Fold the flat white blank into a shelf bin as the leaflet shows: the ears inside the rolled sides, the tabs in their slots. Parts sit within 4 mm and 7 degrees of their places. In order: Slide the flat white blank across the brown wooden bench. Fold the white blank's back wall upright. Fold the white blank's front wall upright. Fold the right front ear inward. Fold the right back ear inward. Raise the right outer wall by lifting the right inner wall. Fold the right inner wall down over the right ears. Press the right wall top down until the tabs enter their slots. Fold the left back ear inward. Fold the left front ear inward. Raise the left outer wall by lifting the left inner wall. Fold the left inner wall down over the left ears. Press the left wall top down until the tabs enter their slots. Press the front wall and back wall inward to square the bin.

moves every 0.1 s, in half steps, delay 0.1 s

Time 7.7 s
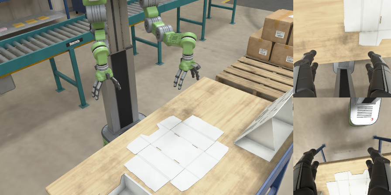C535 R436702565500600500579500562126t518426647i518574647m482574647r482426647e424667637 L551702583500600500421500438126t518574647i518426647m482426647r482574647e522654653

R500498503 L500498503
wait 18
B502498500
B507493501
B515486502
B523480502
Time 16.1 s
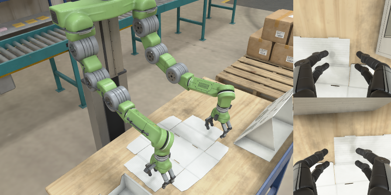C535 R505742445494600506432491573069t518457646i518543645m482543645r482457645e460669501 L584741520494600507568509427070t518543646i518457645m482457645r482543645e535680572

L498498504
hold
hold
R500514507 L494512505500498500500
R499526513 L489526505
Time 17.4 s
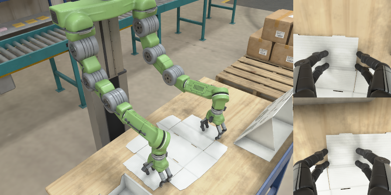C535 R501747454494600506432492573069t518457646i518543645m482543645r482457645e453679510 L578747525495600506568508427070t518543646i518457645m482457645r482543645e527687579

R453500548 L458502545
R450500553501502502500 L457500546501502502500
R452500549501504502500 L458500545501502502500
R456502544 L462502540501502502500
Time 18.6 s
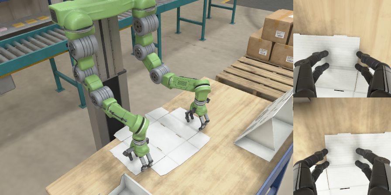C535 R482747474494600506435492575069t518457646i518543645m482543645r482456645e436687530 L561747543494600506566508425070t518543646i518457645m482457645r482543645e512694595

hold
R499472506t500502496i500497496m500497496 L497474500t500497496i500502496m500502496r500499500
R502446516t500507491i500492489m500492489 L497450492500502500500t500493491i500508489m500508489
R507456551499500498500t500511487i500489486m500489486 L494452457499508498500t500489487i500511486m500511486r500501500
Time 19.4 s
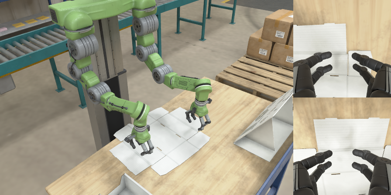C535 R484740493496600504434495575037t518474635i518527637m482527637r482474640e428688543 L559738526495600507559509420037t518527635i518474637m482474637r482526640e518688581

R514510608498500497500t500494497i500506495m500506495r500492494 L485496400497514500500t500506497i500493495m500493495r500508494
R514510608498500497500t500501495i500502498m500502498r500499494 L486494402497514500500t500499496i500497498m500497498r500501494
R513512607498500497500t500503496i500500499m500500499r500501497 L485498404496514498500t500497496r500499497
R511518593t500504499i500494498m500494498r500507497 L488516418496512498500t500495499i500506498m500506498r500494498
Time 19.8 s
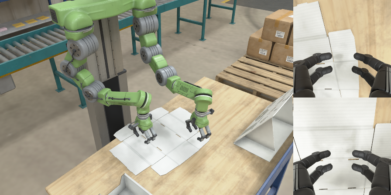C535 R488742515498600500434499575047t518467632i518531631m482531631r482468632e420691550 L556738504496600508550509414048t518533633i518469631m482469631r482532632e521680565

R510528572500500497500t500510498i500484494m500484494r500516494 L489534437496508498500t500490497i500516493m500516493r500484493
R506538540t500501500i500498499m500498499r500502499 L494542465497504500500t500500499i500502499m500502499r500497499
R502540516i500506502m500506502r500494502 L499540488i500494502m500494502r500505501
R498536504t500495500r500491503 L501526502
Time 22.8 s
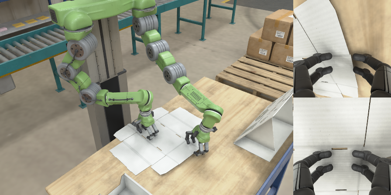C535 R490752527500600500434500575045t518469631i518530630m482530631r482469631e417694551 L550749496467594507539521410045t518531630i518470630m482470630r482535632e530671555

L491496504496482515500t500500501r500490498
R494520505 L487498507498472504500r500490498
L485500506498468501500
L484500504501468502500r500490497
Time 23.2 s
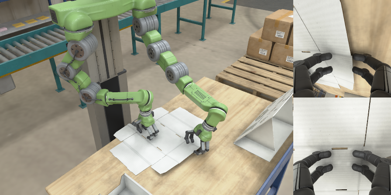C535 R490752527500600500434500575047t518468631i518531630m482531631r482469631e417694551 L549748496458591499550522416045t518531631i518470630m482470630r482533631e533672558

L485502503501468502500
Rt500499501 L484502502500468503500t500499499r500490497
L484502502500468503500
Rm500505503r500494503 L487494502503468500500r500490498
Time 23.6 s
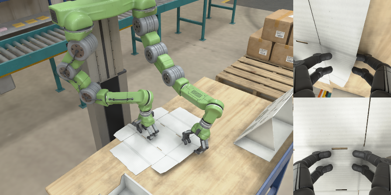C535 R490752527500600500434500575047t518468631i518531630m482531631r482469631e417694551 L547748496460591487571522433046t518531631i518470630m482470630r482532630e528682566

Ri500505504 L490482503505468496500t500498499
Rt500500501 L486470505513470488500
L481460508522474476500r500492498
Rr500495503 L472456520527490473500t500497499r500494499
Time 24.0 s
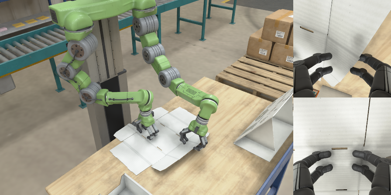C535 R490752528500600500434500575047t518468631i518531631m482531631r482469631e417694551 L546744496469594486584521450046t518532631i518470630m482470630r482526629e524685569

L464456536531512478500r500497501
Rt500501500 L458464548528528485500t500496498r500500502e469490495
Rm500504503 L457472553519536489500t500497498r500501502
L458480558510538493500t500497499r500504502
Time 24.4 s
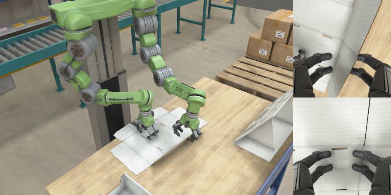C535 R490752528500600500434500575046t518469631i518531631m482531631r482469631e417693551 L539735504484599506582516445045t518531630i518470630m482470630r482524629e517684569

L456492562505536496500r500505501
L458502558500528497500r500505501
L460510551498518497500r500504500
Ri500505504 L466518545496510495500r500502500
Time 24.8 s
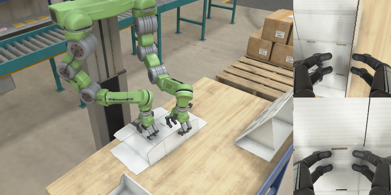C535 R490752528500600500434500575046t518469631i518531631m482531631r482469631e417693551 L530734517490599510567514427044t518530630i518470630m482470630r482529631e509686579

Rm500504503r500496503 L470522537496504495500
Rt500501501 L480518524t500499500
L491508511500500500500
hold
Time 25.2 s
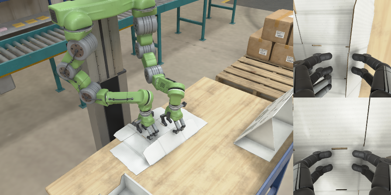C535 R490751528501600500434500575045t518470631i518531631m482531631r482469631e417693551 L525737523493599508565510425044t518530630i518470630m482470630r482531631e503691589

Rm500503503
Rr500496502
Ri500504503
hold
Rr500497502 L511494492t500503505i500495505m500495505r500505505
Rm500503502 L529484475499498498500t500509512i500490512m500490512r500506510
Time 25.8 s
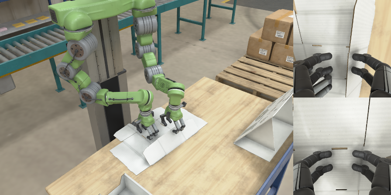C535 R490751528500600500434500575045t518470631i518531631m482531631r482469631e417693551 L526737523493599508565511425046t518530631i518468632m482468632r482532632e504691588

L541484465493498493500t500516516i500492512m500492512r500508512
Rt500500501 L548500468486498488500t500511511i500493509m500493509r500508510
L541518478485500489500t500504504
L527534493489500491500t500499500r500503503
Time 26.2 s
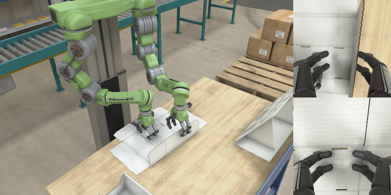C535 R490751528500600500434500575045t518470631i518531631m482531631r482469631e417693551 L535737516499600500566501425071t518544647i518457645m482457645r482544645e507692585

Rm500502502 L517542503493500493500
Rt500499501 L511542505494500495500t500504500i500505500m500505500r500494500
Rr500498502 L507536503t500498500i500520491m500520491r500479491
L503532500499500498500t500499499i500499500m500499500r500499499
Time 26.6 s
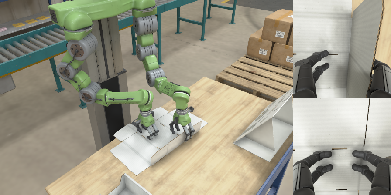C535 R490751528500600500434500575045t518470631i518531631m482531631r482469631e417693551 L538745516503600496566495425065t518545647i518464643m482464643r482537644e506696588

R494504502 L503528498
R492476503i500503503r500498501 L503526498t500500499r500513504
R478456514495502496500 L501524502r500508502
R452452529487500489500t500500499i500498499m500499499r500501499 Li500496502m500496502r500505501
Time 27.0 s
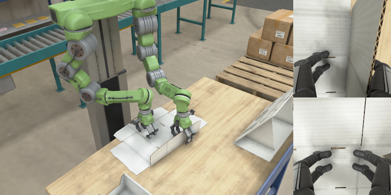C535 R489748528500600500434501575049t518469632i518534633m482533633r482467632e417693551 L539748515503600496566495425067t518543645i518460644m482460644r482544645e506696587

R427466545482500486500i500497497m500498498r500502498 L496524505i500496502m500496502
R414482555480500482500r500502499 Li500495503m500495503r500501500
R411492554480500482500m500499499 Lr500499500
R416494551481498484500 Li500494503m500494503r500498500
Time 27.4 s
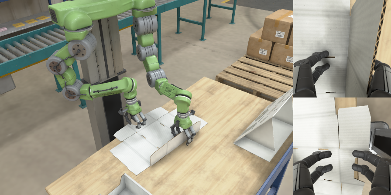C535 R473742538512598486435518574046t518469631i518531631m482531631r482469631e394689553 L539748515502600497566496425068t518543645i518459644m482459644r482547646e507696586

R429502541484498484500 Lr500497499
R454520526490500490500 Li500493502m500493502
R478532511496500495500 Lm500493502r500498499
R494522505 Li500493502m500493502r500499500
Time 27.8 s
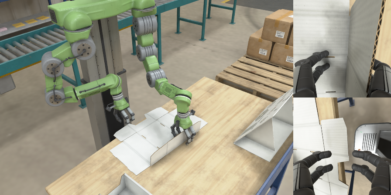C535 R461744545522595476437533571046t518469631i518531631m482531631r482469631e376683534 L539747515503600497566496425069t518543645i518459645m482459645r482544645e507696586

Re499544496 Li500493502m500493502
Re503544500 Lm500493502
Re503546500 Li500493502
Re502544499 Lm500492502
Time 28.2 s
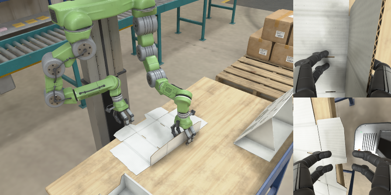C535 R460745546522595476437533571046t518469631i518531631m482531631r482469631e375683532 L539747514502600497566496425069t518543645i518458645m482458645r482543645e507696586

Re504544499
R504502499 Li500492501m500492501
hold
Lm500491501
hold
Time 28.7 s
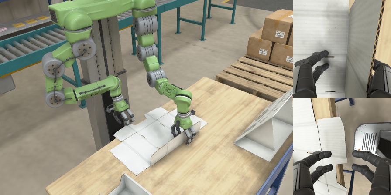C535 R461746546522595476437532571046t518469631i518531631m482531631r482469631e376684532 L539747514502600497566496425070t518543645i518457645m482458645r482543645e507696586

hold
R502518496497500500500
R504534495e502522499 Le490510517
R508536494499500498500e499528506 Li500492501e490508517
R509528491e498522514 Lm500491501r500499500e490508517
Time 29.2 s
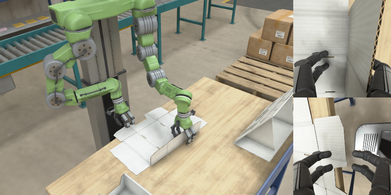C535 R461751545523594475438534570046t518469631i518531631m482531631r482469631e376687533 L539747514502600497566496425070t518543645i518457645m482458645r482543645e507695586

R511516487
R514506485
R516498484 Li500492502
R516492484
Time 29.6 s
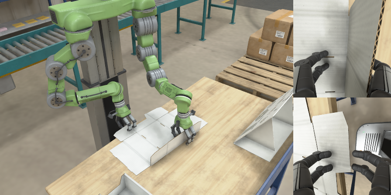C535 R464753542523594475438534570046t518469631i518531631m482531631r482469631e376689539 L539747514503600497566496425070t518543645i518457645m482457645r482543645e507695586

R514484485501500502500
R513476488502500503500
R513460488506500505500 Lm500490501
R517446483507500507500i500499500
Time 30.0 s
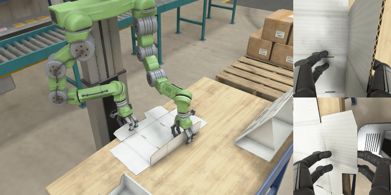C535 R466748539520595477437531571046t518469631i518531631m482532631r482469631e377690546 L539747514503600497566496425070t518543645i518457645m482457645r482543645e507695586

R524438475m500498499
R531438468501500502500m500497499 Li500491501
R538448460m500496499
R544460451i500498500m500496499
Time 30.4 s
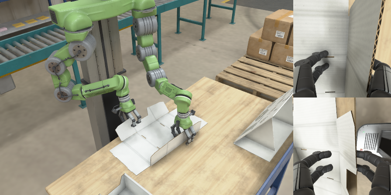C535 R472736532519596479436528572046t518469631i518531631m482533631r482469631e386690554 L539747514503600497566496425070t518543645i518457645m482457645r482543645e507695586

R549474448m500495499
R550486447i500498499
R547500449i500498499m500495498
R542512455501502502500 Lr500501500
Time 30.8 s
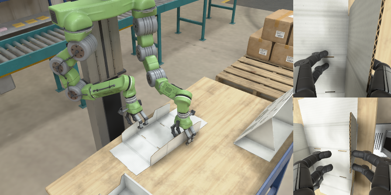C535 R482733521518596480436527572045t518469631i518530630m482531631r482469631e400693556 L539747514503600497566496425070t518543645i518457645m482457645r482543645e507695586

R535518463i500501500
R528520470501500502500i500501500
R514514482 Li500492502
Rm500498500 Lm500491502
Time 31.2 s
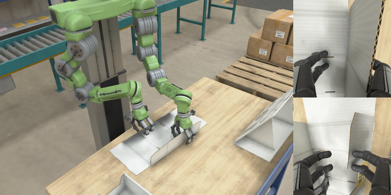C535 R488736515517597481436525572046t518469631i518531630m482529630r482469631e409695554 L539747514502600497566496425071t518543645i518456645m482457645r482543645e507695586

hold
Lr500499500
Rm500499501
hold
Rm500500501 Li500492501
Lm500491501
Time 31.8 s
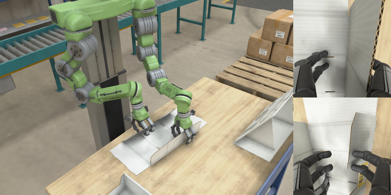C535 R488736515517597481436526572046t518469631i518531630m482529630r482469631e408695554 L539747514502600497566496425070t518543645i518457646m482457646r482543645e507695586

R499502498m500501501
hold
hold
Rm500502501 Li500493501
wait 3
Lm500491500
hold
Rm500502502
Ri500500501
Li500494501m500492501
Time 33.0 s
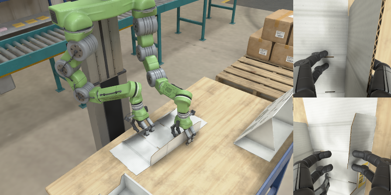C535 R488736515517597481436526572046t518469631i518531630m482531631r482469631e408695555 L539747514503600497566496425071t518543645i518456645m482456645r482543645e507695586

Rm500501501
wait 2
Rm500500499
Lr500501500
Ri500499500 Li500494502
Rm500499500
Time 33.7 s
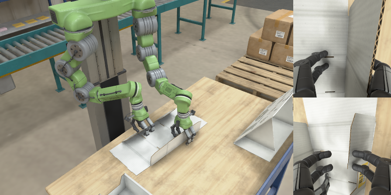C535 R488736515517597481436526572045t518469631i518531631m482531631r482469631e408695555 L539747514502600497566496425071t518543645i518456645m482457645r482543645e507695586

R500498503t500497502i500504503m500503503r500496503 Li500495502
R486488518503498500500t500494507i500510511m500508510r500492510
R469480535504498502500t500486515i500515517m500511515r500490514 Lr500499500
R451482548505500504500t500486512i500522514m500516512r500485511
